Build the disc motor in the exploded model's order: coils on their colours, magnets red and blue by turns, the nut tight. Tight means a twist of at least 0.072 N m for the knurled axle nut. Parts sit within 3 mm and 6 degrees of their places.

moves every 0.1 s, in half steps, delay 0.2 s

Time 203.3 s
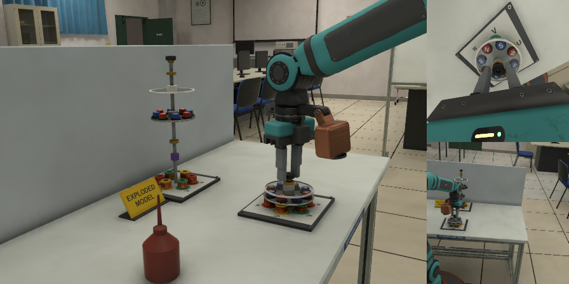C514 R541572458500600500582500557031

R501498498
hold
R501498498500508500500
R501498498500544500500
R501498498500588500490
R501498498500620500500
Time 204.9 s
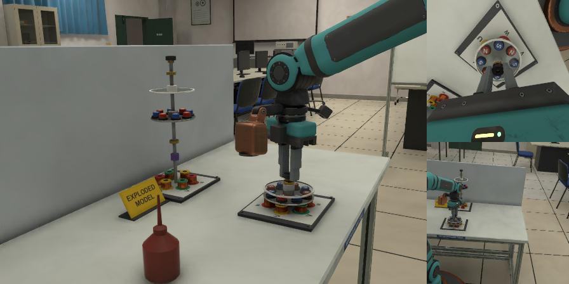C514 R541572458501600500533500406023

R498498499502644501500
R498498499502644501500
R498498499502646501500
R498498499502646501500
R498498499500644500500
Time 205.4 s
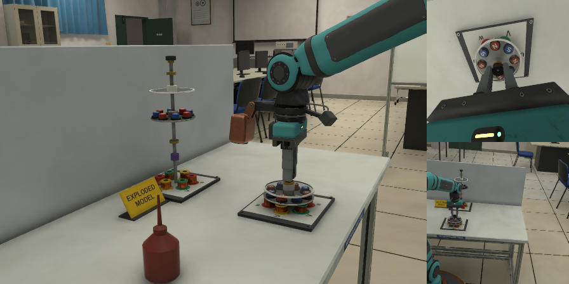C514 R541572457500600500439500421023

R497498501500644500500
R499498502500644500500
R500498500500646500500
R500498500500646500500
R500498500500644500500
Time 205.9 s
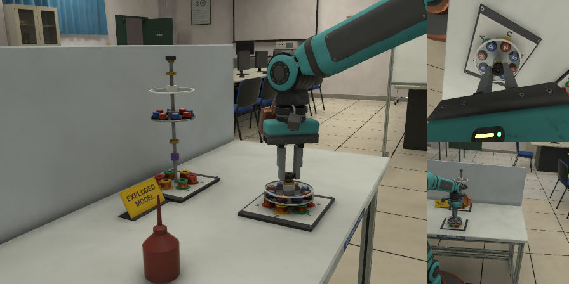C514 R541572457500600500400500508023

R500498500500644500500
R500498500500644500500
R500498500500646500500
R500498500500646500500
R500498500500644500500
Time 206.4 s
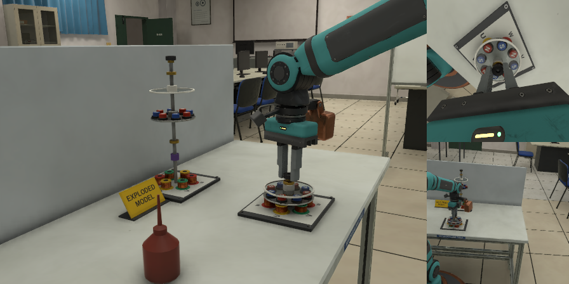C514 R541572457500600500452500588023

R501498498500644500500
R501498498500638500500
R501498498500600500500
R501498498500558500500
hold
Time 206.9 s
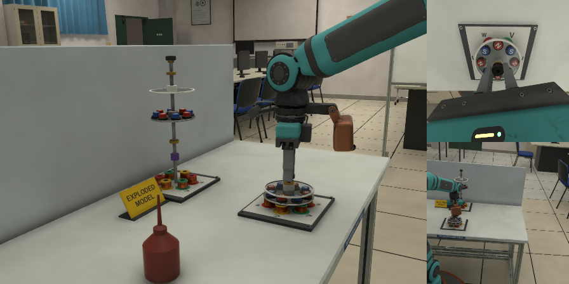C514 R541572458500600501546500589023

hold
hold
hold
R501498498500500500510
R501498498500500500509
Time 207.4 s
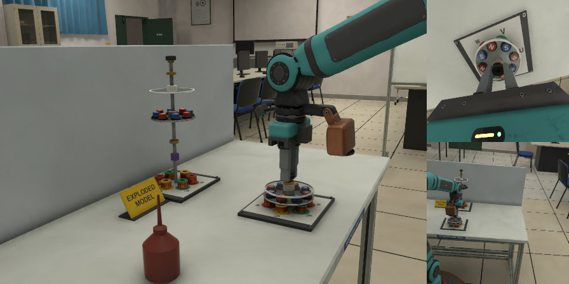C514 R541572458500600500560500580023

hold
hold
R501498498500494500500
R501498498500460500500
R501498498500420500500
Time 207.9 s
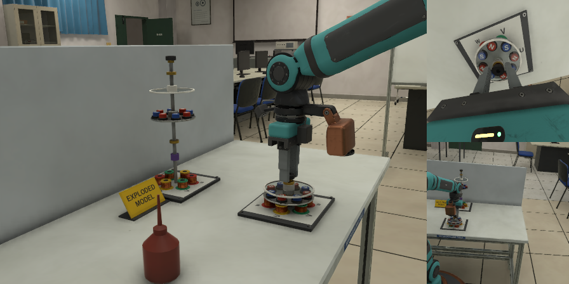C514 R541572457500600500560500580032

R501498498500388500500
R501498498500372500500
R501498498500366500500
R501498498500366500500
R502498501500366500500
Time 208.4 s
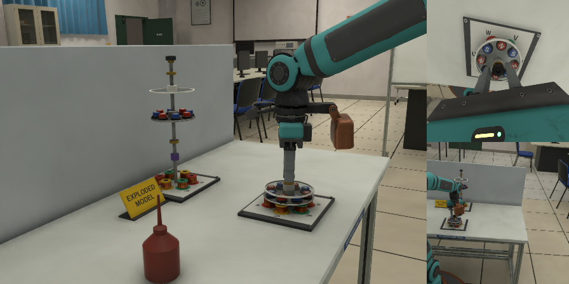C514 R541572457500600500495500600032

R502498501500366500500
R503498499500364500500
R501498498502364501500
R501498498502366501500
R501498498502366501500
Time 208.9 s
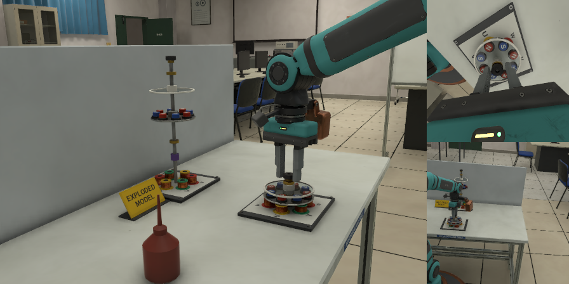C514 R541572458500600500417500556032

R501498498500366500500
R501498498500364500500
R501498498500364500500
R501498498500372500500
R501498498500406500500
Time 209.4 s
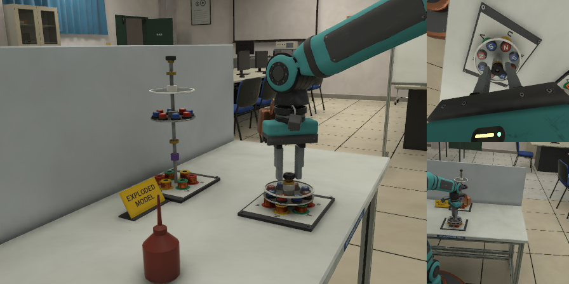C514 R541572457500600500406500467032

hold
hold
hold
hold
hold
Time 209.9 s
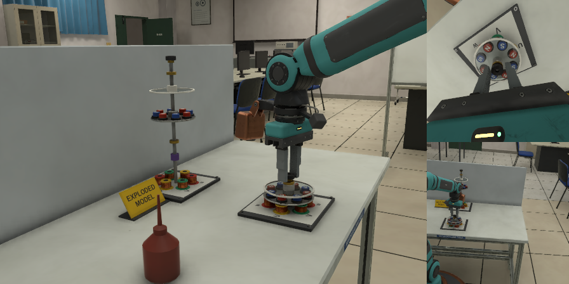C514 R541572457500600500427500432032

R503498499499500502486
hold
hold
hold
R501498498500506500500
R501498498500538500500
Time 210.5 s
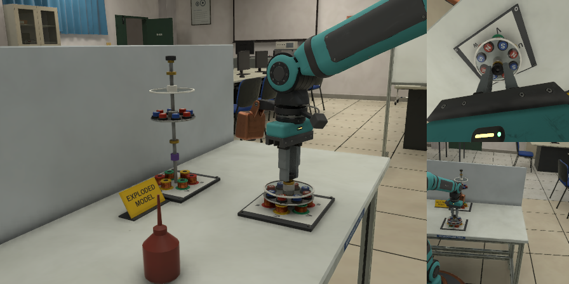C514 R541572458500600500427500432023

R501498498500576500490
R501498498500606500500
R501498498500620500500
R501498498500626500500
R499498497500624500500
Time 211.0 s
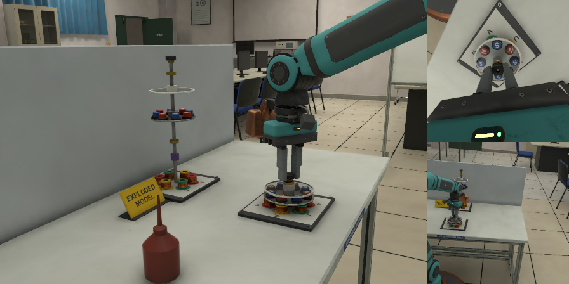C514 R541572458500600500404500472024

R499498497500592500500
R499498497500556500500
hold
hold
hold
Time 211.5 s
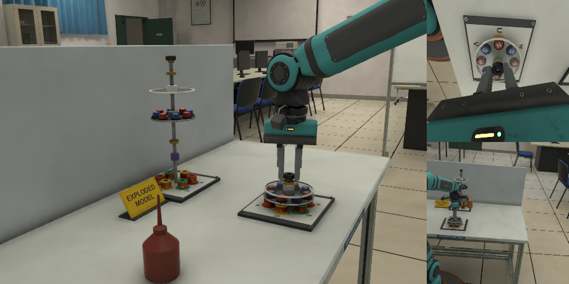C514 R541572457500600500404500527023

hold
R500498500500502500516
hold
hold
hold
R501496498
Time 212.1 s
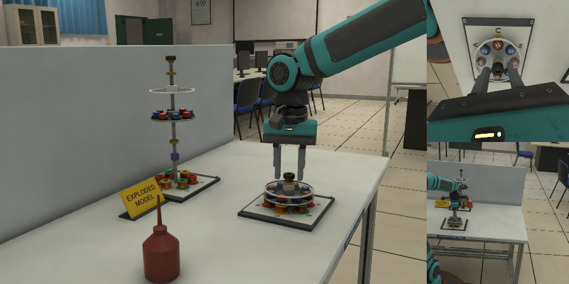C514 R541572458500600500404500529039

R501488498
R501476498
R501454498
R501436498
R501420498
R501410498
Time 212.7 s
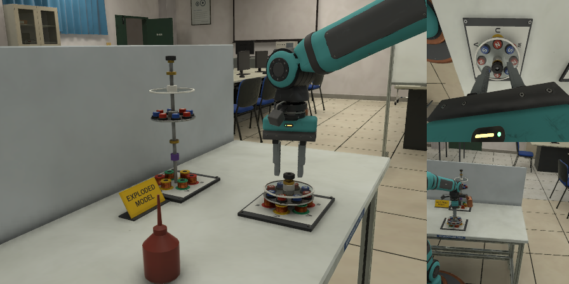C514 R541568458500600500404500529039

R501414498
R501424498
R501442498
R501460498
R501474498
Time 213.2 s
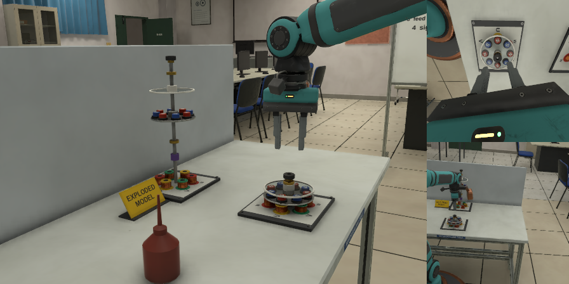C514 R541552457500600500404500529039

hold
hold
hold
hold
hold
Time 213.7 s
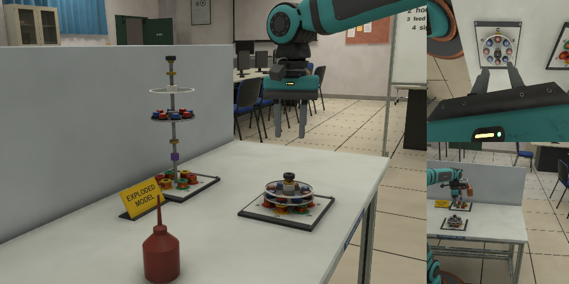C514 R541548457500600500404500529039

hold
hold
hold
hold
hold
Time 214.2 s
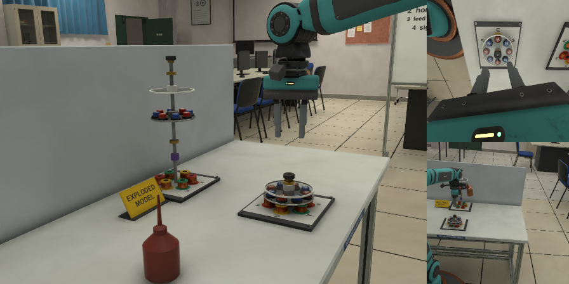C514 R541548457500600500404500529039

hold
hold
hold
hold
hold
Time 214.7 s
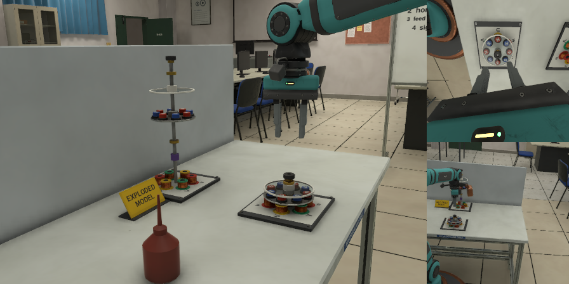C514 R541548457500600500404500529039

done
